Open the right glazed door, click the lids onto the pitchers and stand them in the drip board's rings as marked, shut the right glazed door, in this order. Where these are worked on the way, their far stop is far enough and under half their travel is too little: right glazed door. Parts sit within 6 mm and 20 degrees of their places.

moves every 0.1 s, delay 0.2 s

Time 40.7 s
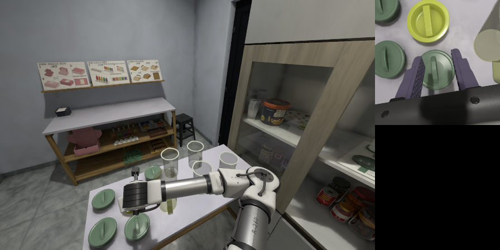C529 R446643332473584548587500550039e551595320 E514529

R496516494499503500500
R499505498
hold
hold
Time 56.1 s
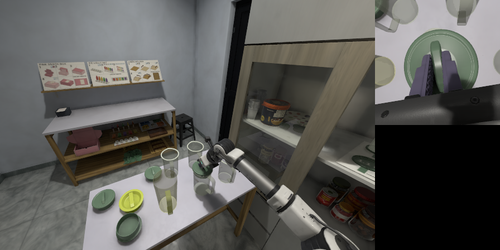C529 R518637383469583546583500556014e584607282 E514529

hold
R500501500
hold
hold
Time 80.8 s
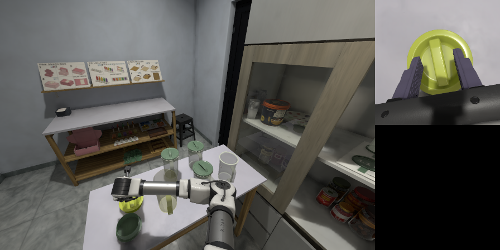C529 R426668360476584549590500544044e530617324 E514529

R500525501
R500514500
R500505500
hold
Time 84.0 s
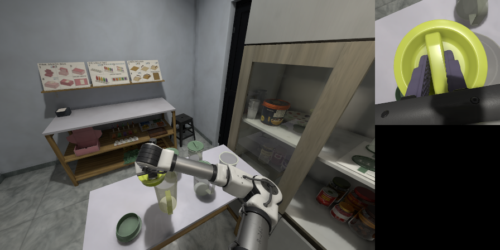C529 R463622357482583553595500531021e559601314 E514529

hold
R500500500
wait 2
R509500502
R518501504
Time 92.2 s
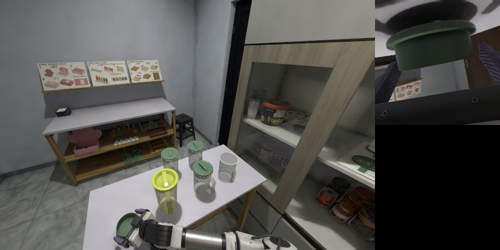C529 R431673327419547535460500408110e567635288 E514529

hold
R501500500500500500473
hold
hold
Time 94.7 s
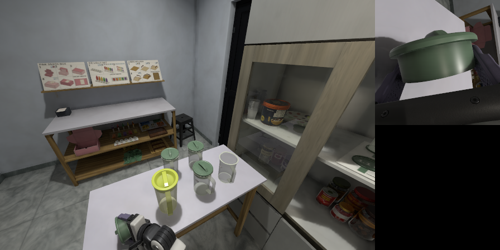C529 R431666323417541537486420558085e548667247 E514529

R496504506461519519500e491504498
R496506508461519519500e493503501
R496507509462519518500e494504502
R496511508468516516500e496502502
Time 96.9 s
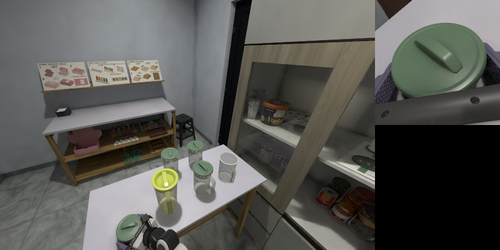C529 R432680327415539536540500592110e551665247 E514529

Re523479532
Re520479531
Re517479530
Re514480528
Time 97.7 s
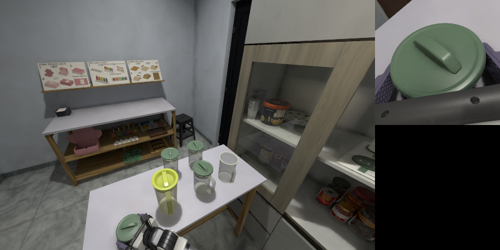C529 R432680327415539536539500592110e565648271 E514529

hold
R513498493
R527494488e521487476
R536484487500499498500e528478474
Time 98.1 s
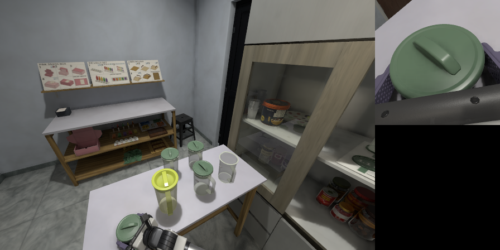C529 R434680326415539536539500592110e567647270 E514529

R534474488499497496471e531465491
R520466493497494492500e525455522
R503463498495491488460e512452549
R487469498495488486460e496457563
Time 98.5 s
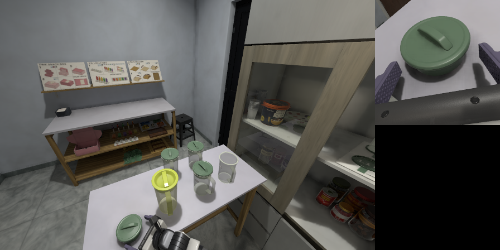C529 R447672322416543534537499593110e579634267 E514529

R478480497496488486460e483464566
R474489497497488486460e474469564
R474495497497487486460
R475498498498487486468
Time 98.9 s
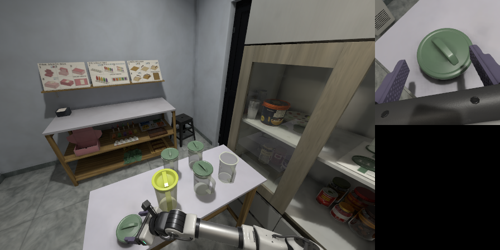C529 R440661320424563515519499598070e573618294 E514529

R477499499499487487500
R483496501500487487500
R489492504500487486500
R497485508500488486500
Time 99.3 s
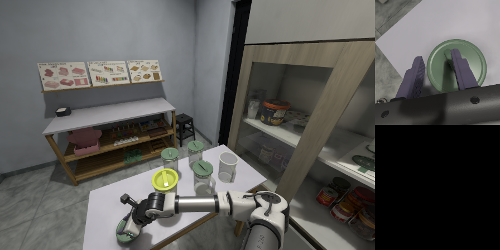C529 R431660320435576502502499600038e558604314 E514529

R505480511501488487500
R513480513501490490500
R515484512501492492500
R510492508
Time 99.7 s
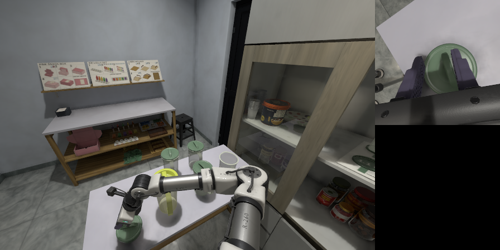C529 R431654323452587493484499599038e549590321 E514529

R503497503
hold
R501500500
R500503500
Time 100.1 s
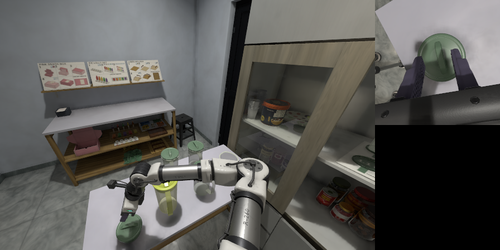C529 R435651326456590491479500598038e549587321 E514529

R498516499500498500500
R496531498500496500500
R496540498500496500500
R497540499
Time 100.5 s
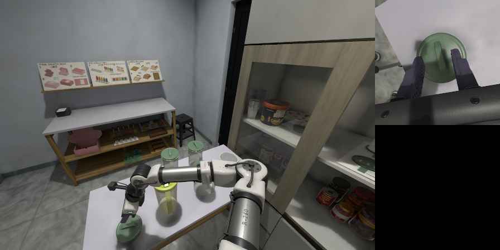C529 R434657326457590490477500597038e548590322 E514529

R498534499500499500500
R499526499
R500515500
hold
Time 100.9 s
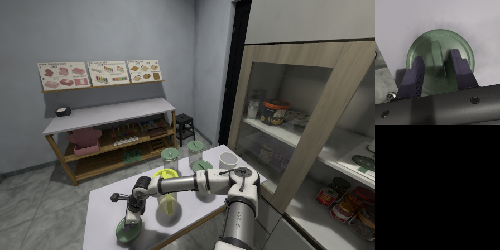C529 R433673325457590488474500597038e546598322 E514529

R500500500
R500500500500500499462
hold
hold
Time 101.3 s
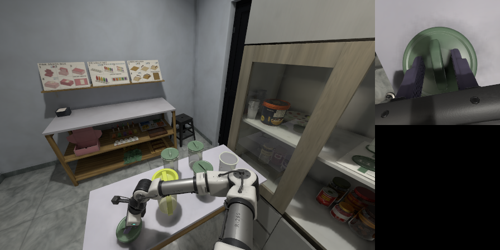C529 R433673325457590488474500597038e546599322 E514529

hold
hold
hold
hold
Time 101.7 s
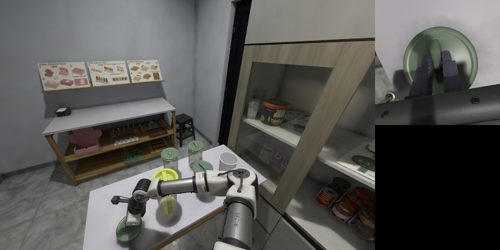C529 R433673325458590488474500597014e545599323 E514529

hold
R500483500
R500466501500501501500
R501452503501504500500
R502446506500508500500
R504443509500510500500
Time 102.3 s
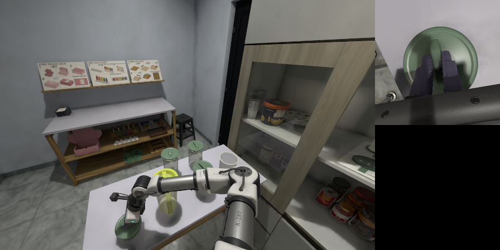C529 R433661326457590490477499597014e547592322 E514529

R507443512500511500500
R512445514500512500500
R516447517499514501500
R521450520499515501500
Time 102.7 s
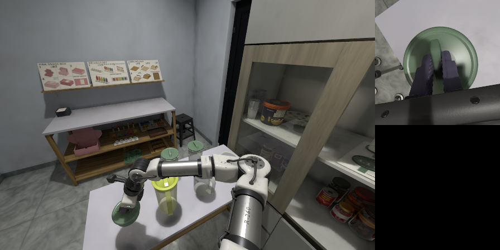C529 R436637331456590498493499600014e552578320 E514529

R526454524500516500500
R531459527500516500500
R535464528500517500500
R540470530500517500500
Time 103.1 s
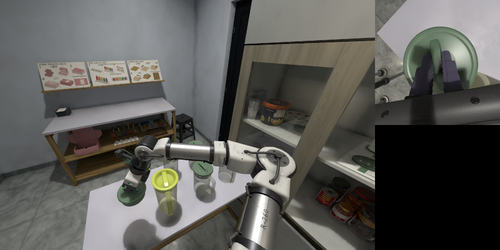C529 R445620339456590506513500599014e560568312 E514529

R543475531500517500500
R546481532500517500500
R548486533500517500500
R549491533500517500500
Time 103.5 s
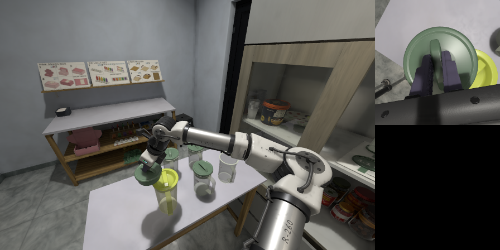C529 R465607354459590518540500592014e569563302 E514529

R550496532500517500500
R550500531500517499500
R551502531501517499500
R552505531501517500500
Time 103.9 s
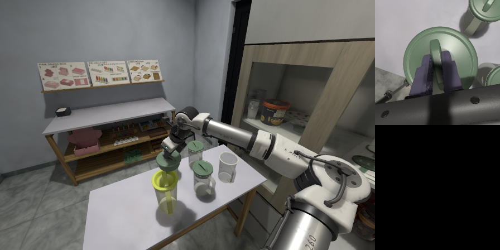C529 R483604366464589526559500581014e575563294 E514529

R552508530500516500500
R551510529500516500500
R551512528500517500500
R551514527500517499500
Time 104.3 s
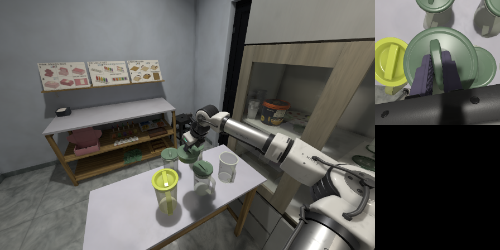C529 R505607379471590534576500565014e579564289 E514529

R551516527500517499500
R550519526501518500500
R550521525501518500500
R549523524500517499500
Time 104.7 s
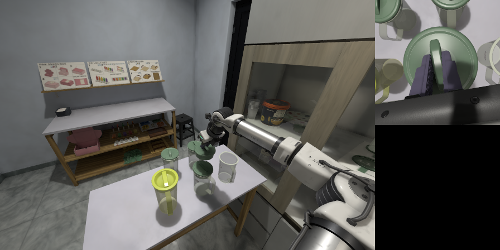C529 R526613391481590540590500544014e581566288 E514529

R545524523500517499500
R537522518501514500500
R527517513501510500500
R515509507
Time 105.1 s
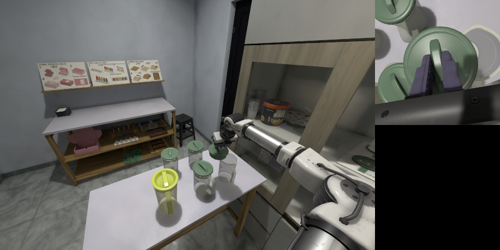C529 R546623401491590543598500520014e580571290 E514529

R504503502500502499500
R500500500
hold
R501500500
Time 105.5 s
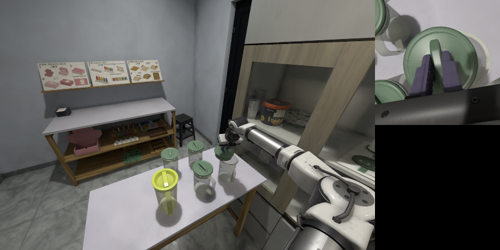C529 R551626403495589544599499513014e580572290 E514529

R510501500
R520502500
R521505499
R517509499
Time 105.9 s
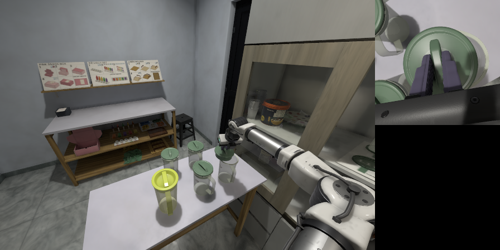C529 R554627403495589544599499513014e581572290 E514529

R509510499
R503509500
R500508500
R499508500
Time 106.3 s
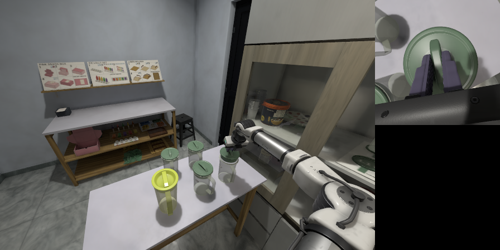C529 R560630403495589544599499513014e582575288 E514529

R500505500
R500502500
hold
hold
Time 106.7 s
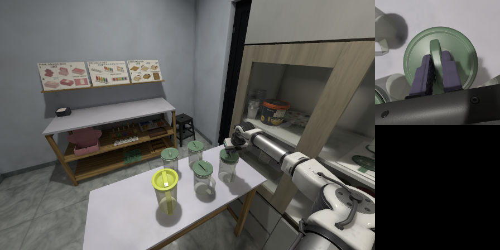C529 R560632403495589545599499513014e582576289 E514529

R500506500
R500512500
R500515500
R500514500
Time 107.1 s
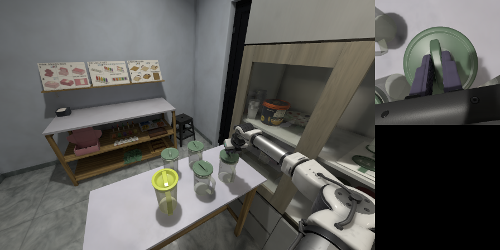C529 R560635403495589544599499513014e582577289 E514529

R500514500
R500515500
R500516500
hold
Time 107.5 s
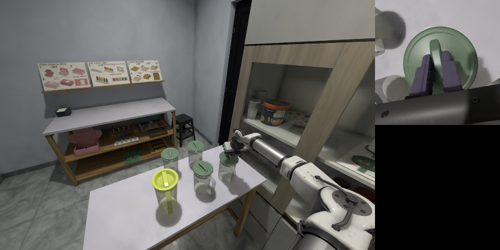C529 R560638404495589545599499513014e582579290 E514529

R501511500
R500506500
R500501500
R500498500
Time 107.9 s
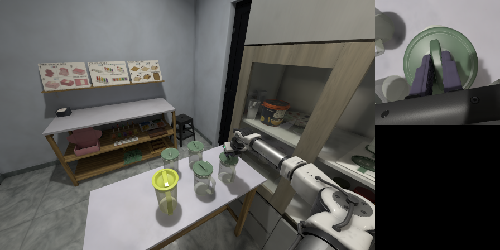C529 R560638403495589545599499513014e583579289 E514529

R500497500
hold
hold
hold
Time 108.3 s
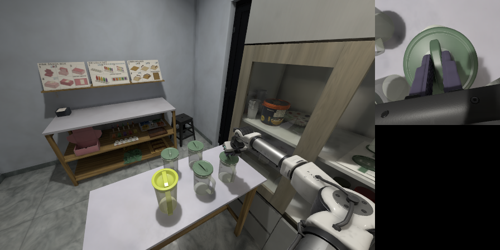C529 R560637403495589544599499514014e582578289 E514529

R501501500
R501503500500500500524
R501503499
hold
hold
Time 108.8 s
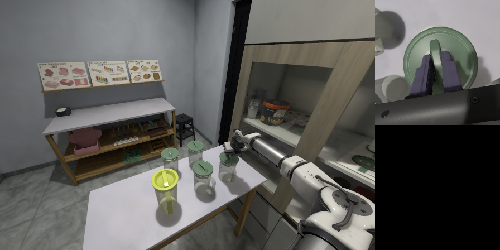C529 R560638403495589545599499514014e582579289 E514529

R500502500
hold
hold
hold
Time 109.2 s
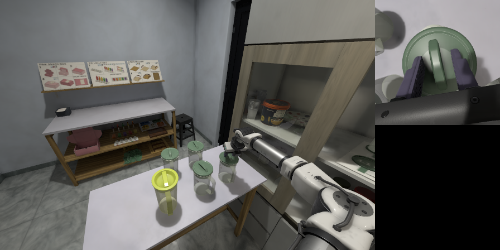C529 R560638403495589545599499513038e582579289 E514529

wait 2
R500487500
R501473497500500501508
R504469485504501501500
R508477471508501501512e520497459
R510486461512500502500e525503442
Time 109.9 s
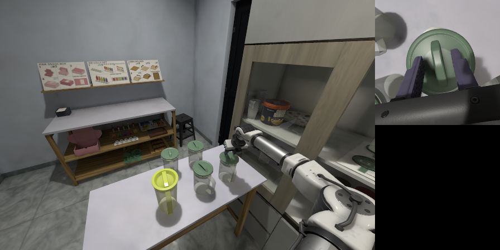C529 R560631402494589545599500513038e584575285 E514529

R508494457513500502500e523509437
R503501463510500502500e516509447
R499506474506499502500
R499506487503499501500
